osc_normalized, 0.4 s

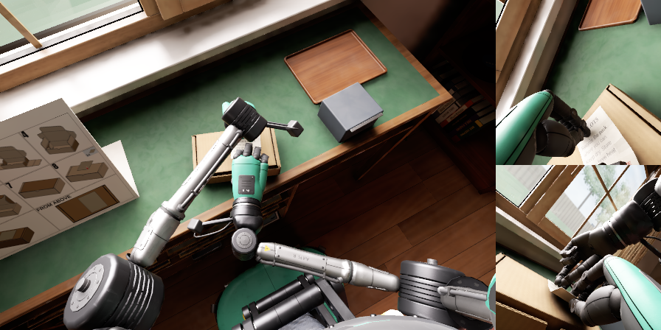R 450 -68 871, 61 -35 -71, 62 -35 70, 0, tips 15 41 123, 21 52 125, 4 52 123, -13 51 121, -28 51 110. L 516 -89 859, 0 25 -97, -86 50 13, 0, tips 16 -51 121, 24 -46 124, 5 -46 123, -10 -43 56, -22 -42 51. Base. Camera 205 15 1476, 34 -12 -93, -45 -89 -5

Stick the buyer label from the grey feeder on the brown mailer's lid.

[-0.019, 0.002, 0.009, 0.000, 0.000, 0.000, 1.00, 0.000, -0.065, 0.018, 0.006, 0.054, 0.019, -0.002, 0.039, 0.015, 0.000, 0.014, 0.001, 0.000, 0.013, 0.000, 0.000, 0.000, 0.000, 0.000, 0.000, 0.000, 1.00, 0.000, 0.000, 0.000, 0.000, 0.000, 0.000, 0.000, 0.000, 0.000, 0.000, 0.000, 0.000, 0.000, 0.000, 0.000, 0.000, 0.000, 0.000]
